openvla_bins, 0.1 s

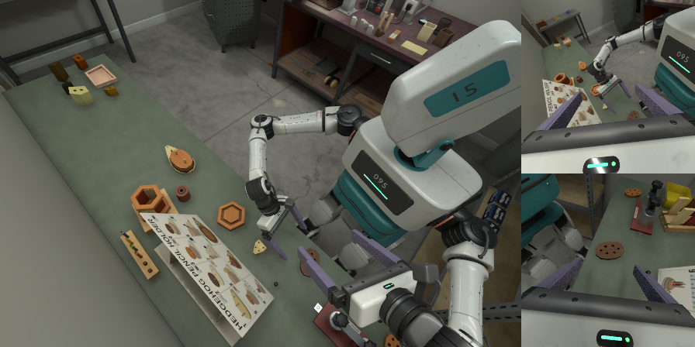R 115 236 870, 48 74 48, -57 67 -47, 123. L 151 155 536, -35 -31 88, 93 -18 31, 128. Base. Camera 1789, 7 -54 -84

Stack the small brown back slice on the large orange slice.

141 141 128 129 121 116 246 128 128 128 128 128 128 255 128 128 128
